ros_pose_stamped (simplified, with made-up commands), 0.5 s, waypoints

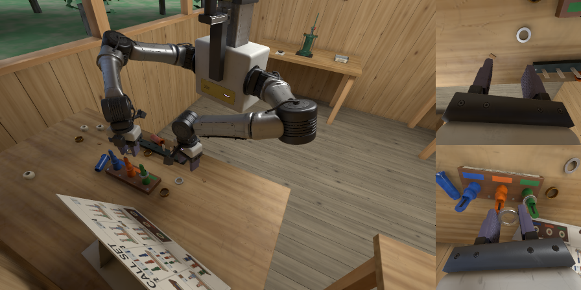R 580 -12 159, -1 0 -100, -48 88 0, 34. L 458 161 119, 0 0 -100, -5 -100 0, 51. Base. Camera 827 548 692, -61 -43 -67, -62 78 6
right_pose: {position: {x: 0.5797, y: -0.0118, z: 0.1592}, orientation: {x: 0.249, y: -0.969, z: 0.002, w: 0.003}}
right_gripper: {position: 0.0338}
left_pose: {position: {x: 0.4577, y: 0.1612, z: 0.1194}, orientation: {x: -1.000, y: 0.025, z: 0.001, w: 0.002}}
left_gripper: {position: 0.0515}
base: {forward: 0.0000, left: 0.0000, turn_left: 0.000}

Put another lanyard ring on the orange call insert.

right_pose: {position: {x: 0.5965, y: -0.0259, z: 0.1456}, orientation: {x: 0.236, y: -0.972, z: 0.005, w: 0.001}}
right_gripper: {position: 0.0269}
left_pose: {position: {x: 0.4839, y: 0.1311, z: 0.0581}, orientation: {x: -1.000, y: 0.024, z: -0.001, w: 0.001}}
base: {forward: -0.0002, left: -0.0001, turn_left: 0.000}
